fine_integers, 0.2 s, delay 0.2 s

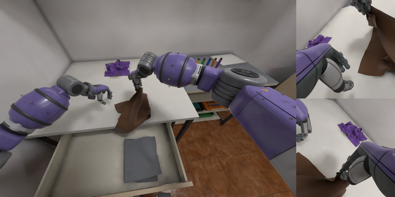R 605 68 927, 0 0 -100, 86 51 0, 0, tips 15 40 124, 21 51 125, 3 48 125, -13 47 122. L 544 250 874, 0 0 -100, -93 37 0, 30, tips 15 -24 124, 24 -69 126, 6 -70 126, -10 -40 66. Base. Head 0 49. Camera 158 0 1327, 66 0 -75, 0 -100 0
60515,6761,92689,-15491,-27324,-6,0,1514,4034,12362,2148,5053,12543,292,4759,12488,-1266,4687,12178,54379,25005,87424,17696,-25953,19,3047,1505,-2402,12427,2378,-6939,12551,608,-6959,12568,-982,-3991,6574,0,0,0,15,8503

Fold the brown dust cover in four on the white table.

61277,734,94077,-13293,-28419,33,0,2205,8257,9644,1823,2438,11017,580,3482,11715,-1266,4681,12179,54952,20751,85063,17722,-25945,25,3036,1524,-2357,12467,2379,-6932,12552,605,-6967,12567,-981,-4008,6552,-22,13,-1,24,8503
